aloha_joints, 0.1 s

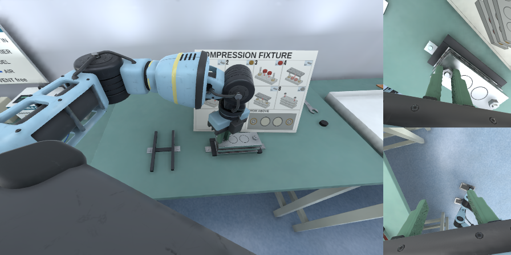R joints 119 85 -76 133 100 -101 -70, 343 -374 172, 1 0 -100, -87 -49 -1, 68. L joints 114 21 -90 95 -93 89 -53, 499 58 72, 0 0 -100, 80 -60 0, 16. Torso joints 395. Base. Head 25 50. Camera 189 32 474, 59 27 -76, 42 -91 0
[1.996, 0.374, -1.570, 1.666, -1.626, 1.553, -0.921, 0.15, 2.082, 1.486, -1.325, 2.326, 1.752, -1.763, -1.224, 0.62, 0.395, 0.000, 0.000, 0.000, 0.432, 0.869]

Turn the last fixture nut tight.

[1.997, 0.374, -1.571, 1.665, -1.625, 1.552, -1.090, 0.00, 2.082, 1.486, -1.326, 2.326, 1.752, -1.763, -1.224, 0.62, 0.395, 0.000, 0.000, 0.000, 0.430, 0.869]
